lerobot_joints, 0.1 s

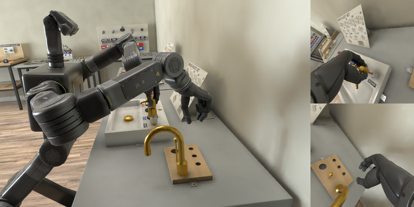R joints 108 65 -86 93 93 -68 6, 544 -338 221, 0 1 -100, 92 39 1, 27, tips 15 26 125, 24 68 126, 6 68 125, -10 41 66, -21 39 60. L joints 121 -4 -100 90 94 -109 142, 429 -39 189, 0 1 -100, -58 -82 -1, 16, tips 15 -30 124, 24 -62 125, 7 -61 125, -10 -43 56, -22 -42 51. Torso joints 240. Base. Camera 367 -1003 519, 7 94 -33, 99 -10 -6
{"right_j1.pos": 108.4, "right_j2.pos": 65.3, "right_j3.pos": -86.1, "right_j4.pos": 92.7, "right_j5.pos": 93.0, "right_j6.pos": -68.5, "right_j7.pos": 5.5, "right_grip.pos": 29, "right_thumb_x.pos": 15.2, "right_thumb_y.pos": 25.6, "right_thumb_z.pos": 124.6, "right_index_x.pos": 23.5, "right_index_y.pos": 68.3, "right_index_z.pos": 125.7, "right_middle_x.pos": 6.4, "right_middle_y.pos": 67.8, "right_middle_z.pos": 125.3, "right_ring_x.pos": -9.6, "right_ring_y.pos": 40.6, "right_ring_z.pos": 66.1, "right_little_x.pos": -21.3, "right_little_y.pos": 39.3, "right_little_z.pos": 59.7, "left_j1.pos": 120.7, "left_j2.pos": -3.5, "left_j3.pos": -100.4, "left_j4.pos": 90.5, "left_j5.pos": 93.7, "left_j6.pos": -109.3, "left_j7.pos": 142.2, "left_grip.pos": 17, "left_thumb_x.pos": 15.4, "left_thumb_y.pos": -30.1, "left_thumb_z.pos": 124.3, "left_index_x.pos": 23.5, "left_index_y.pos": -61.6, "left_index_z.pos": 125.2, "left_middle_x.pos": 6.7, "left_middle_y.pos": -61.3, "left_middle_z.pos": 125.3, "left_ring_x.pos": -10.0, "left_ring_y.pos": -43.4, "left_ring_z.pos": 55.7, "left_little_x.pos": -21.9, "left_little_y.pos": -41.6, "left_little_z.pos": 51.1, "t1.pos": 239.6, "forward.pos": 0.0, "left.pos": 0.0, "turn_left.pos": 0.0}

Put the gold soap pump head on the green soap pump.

{"right_j1.pos": 108.4, "right_j2.pos": 65.3, "right_j3.pos": -86.1, "right_j4.pos": 92.7, "right_j5.pos": 93.0, "right_j6.pos": -68.5, "right_j7.pos": 5.5, "right_grip.pos": 28, "right_thumb_x.pos": 14.9, "right_thumb_y.pos": 25.5, "right_thumb_z.pos": 124.7, "right_index_x.pos": 23.4, "right_index_y.pos": 67.8, "right_index_z.pos": 125.9, "right_middle_x.pos": 6.4, "right_middle_y.pos": 67.7, "right_middle_z.pos": 125.6, "right_ring_x.pos": -9.6, "right_ring_y.pos": 40.6, "right_ring_z.pos": 66.2, "right_little_x.pos": -21.1, "right_little_y.pos": 39.3, "right_little_z.pos": 59.7, "left_j1.pos": 120.6, "left_j2.pos": -3.1, "left_j3.pos": -100.5, "left_j4.pos": 91.5, "left_j5.pos": 92.9, "left_j6.pos": -108.6, "left_j7.pos": 141.2, "left_grip.pos": 2, "left_thumb_x.pos": 16.2, "left_thumb_y.pos": -42.1, "left_thumb_z.pos": 121.2, "left_index_x.pos": 22.6, "left_index_y.pos": -55.7, "left_index_z.pos": 123.1, "left_middle_x.pos": 6.3, "left_middle_y.pos": -54.5, "left_middle_z.pos": 122.4, "left_ring_x.pos": -10.1, "left_ring_y.pos": -43.7, "left_ring_z.pos": 55.5, "left_little_x.pos": -21.5, "left_little_y.pos": -41.5, "left_little_z.pos": 51.1, "t1.pos": 239.6, "forward.pos": 0.2, "left.pos": 0.0, "turn_left.pos": 0.0}
